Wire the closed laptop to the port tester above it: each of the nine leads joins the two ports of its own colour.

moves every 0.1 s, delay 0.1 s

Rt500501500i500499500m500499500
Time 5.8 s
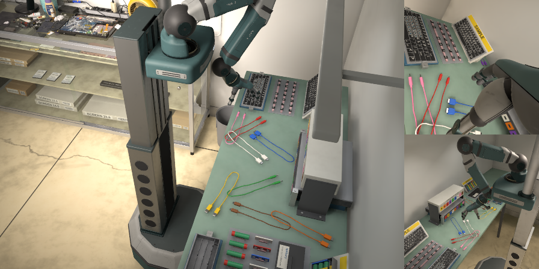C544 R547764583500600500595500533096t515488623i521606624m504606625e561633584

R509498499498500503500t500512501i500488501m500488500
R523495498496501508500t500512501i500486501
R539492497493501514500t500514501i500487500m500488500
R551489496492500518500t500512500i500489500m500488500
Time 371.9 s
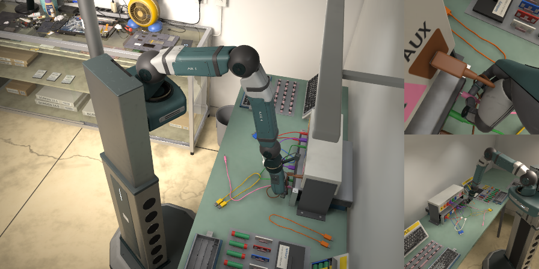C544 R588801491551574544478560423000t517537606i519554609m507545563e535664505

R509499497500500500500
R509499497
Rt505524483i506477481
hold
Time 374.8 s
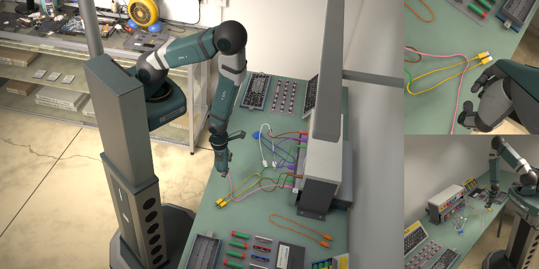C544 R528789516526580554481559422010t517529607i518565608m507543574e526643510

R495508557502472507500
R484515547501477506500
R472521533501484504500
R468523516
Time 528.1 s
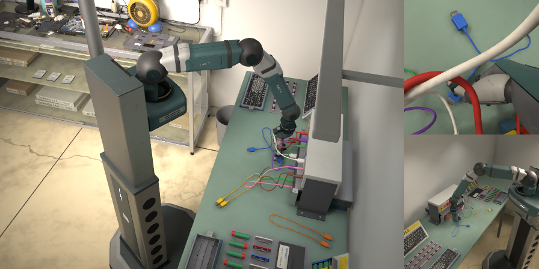C544 R593813543523580444469560574000t558547614i520545620m505540564e544681546

hold
Rt500499500
Rt487505502
Rt486506502
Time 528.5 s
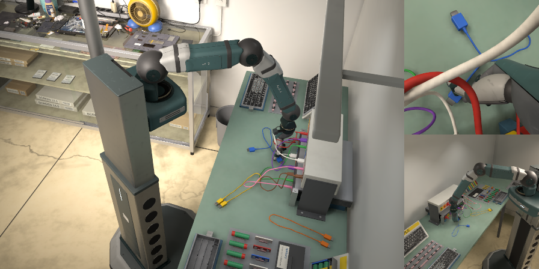C544 R593813543523580444469560574000t553549616i520545620m505540564e544681546

Rt486506501
Rt487506501i501499499
Rt487506501
Ri500498498
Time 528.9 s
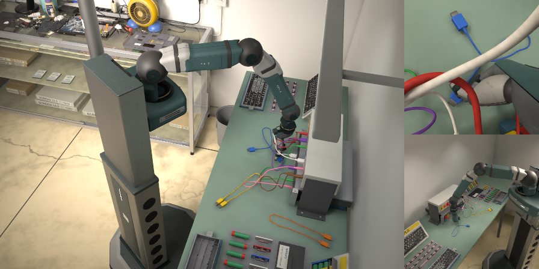C544 R593813543523580444469560574000t552549615i521546620m505540564e544681546

hold
Rt489505502i500498499
hold
hold
R500497500
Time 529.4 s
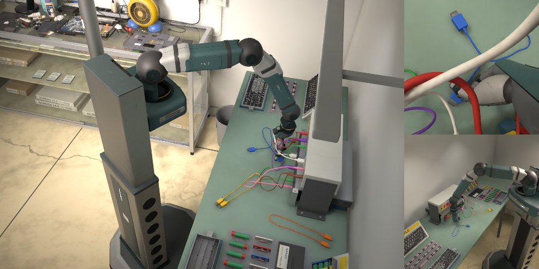C544 R593812543523580444469560574000t552549616i520546620m505540564e544681546

R500494500500499499500
R498490502500492499500
R496489504500484500500
R494489506500478500500
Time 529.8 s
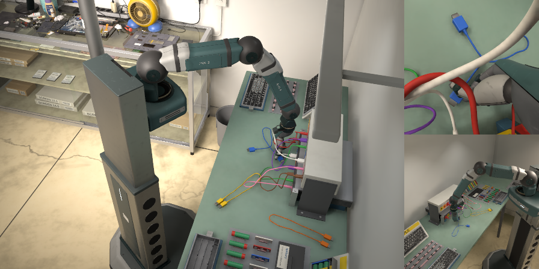C544 R593809544530580448461560570000t552549616i520546620m505540564e543676547

R493491507500475500500
R494491507500473500500
R496491506500472500500
R501490504500472501500
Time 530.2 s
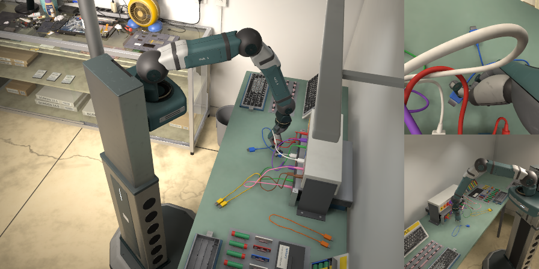C544 R591805547548580463438560549000t552549616i520546620m505540564e541670548

R507489502500474501500
R512488499500479500500
R515488497500485500500
R514490497500492500500
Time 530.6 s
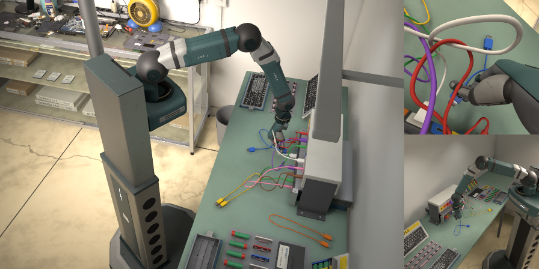C544 R595801548556580478425560529000t552549616i520546620m505540564e541667547

R511493497500498500500
R506497498
hold
hold
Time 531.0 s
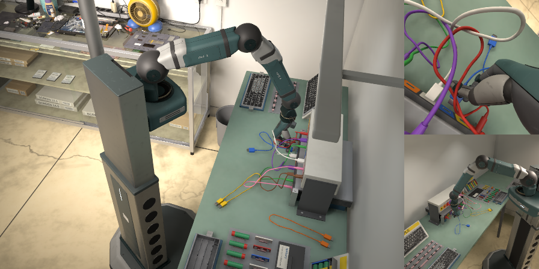C544 R599798547557580481424560526000t552549616i520546620m505540564e541667547

R503499499
R506499499500501500500
R507500498
R505500498
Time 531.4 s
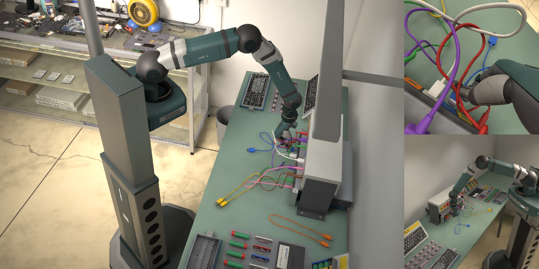C544 R601798547557580480425560527000t552549616i520546620m505540564e541668546

R504500499
R504500499
R504500499
R505500499
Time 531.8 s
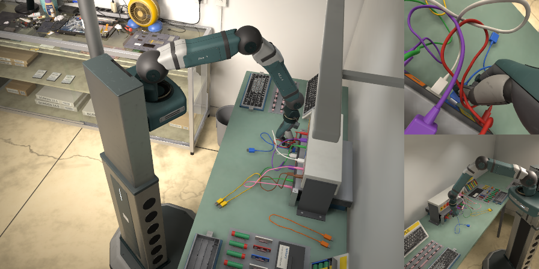C544 R602798546556580480424560527000t552550616i521547620m505540564e542669546

hold
hold
hold
R504499499t483500503
Rt483495505
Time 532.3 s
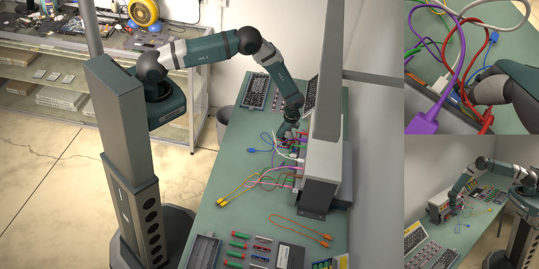C544 R602798546556580480424560527000t552551615i521548620m505540564e542669546

R504499498t483492506
Rt484493506
Rt484496505
Rt485499504
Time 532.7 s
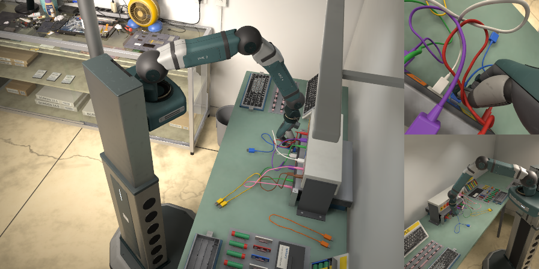C544 R602798546556580480425560527000t551547615i521547620m505540564e542669546

Rt482513499
Rt481515498
Rt481517497
Rt482514498i500494497
